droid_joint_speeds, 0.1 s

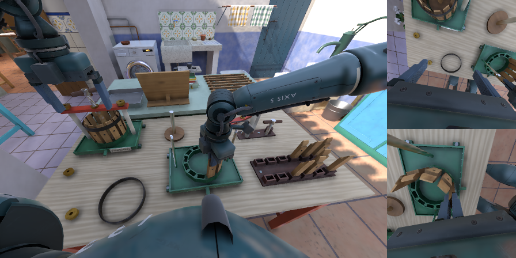R joints 114 16 -114 113 -74 67 -32, 357 -22 144, -1 -1 -100, -87 -50 1, 6. L joints 146 67 -124 110 -64 103 -125, 369 337 319, -2 1 -100, 26 -96 -1, 110. Torso joints 336. Base. Head 7 43. Camera 112 10 509, 73 9 -68, 12 -99 0

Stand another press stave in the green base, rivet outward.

[0.00, 0.00, 0.00, 0.00, 0.00, 0.00, 0.00, 1.00, 0.00, 0.00, 0.00, 0.00, 0.00, 0.00, 0.00, 0.00, 0.000, 0.000, 0.000, 0.00, 0.00, 0.00]
